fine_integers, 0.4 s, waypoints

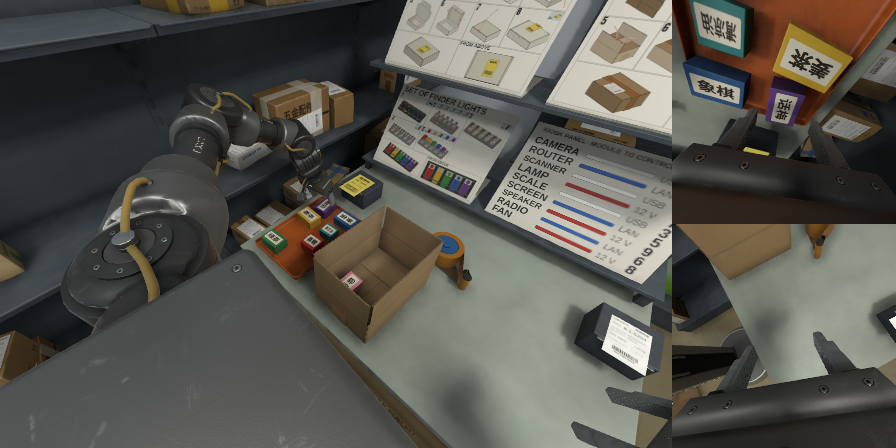R 433 -138 235, 12 52 -85, 98 -22 0, 79. L 545 636 77, 33 7 -94, -21 98 0, 71. Base. Head 49 46. Camera 103 61 696, 46 52 -72, 75 -66 0
43291,-13795,23519,-21314,-17068,-6134,7872,54540,63592,7742,-2886,27827,543,7149,0,0,0,8515,8046

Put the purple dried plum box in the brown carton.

43259,-13824,23516,-21313,-17068,-6138,7872,54728,63422,2945,-2765,27836,523,7149,-8,1,-2,8508,8047
